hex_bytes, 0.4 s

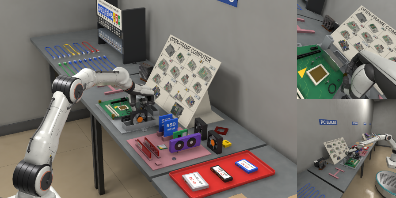R -35 1063 2142, 10 99 9, 71 -14 69, 1, tips 24 49 155, 26 80 157, 9 62 99, -14 58 89, -31 58 79. Base. Camera 1888, 0 42 91, 100 0 0

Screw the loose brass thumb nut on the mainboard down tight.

800800800800800800F6A76C7FB7F787C8027F5800800800800800800800800800800800800
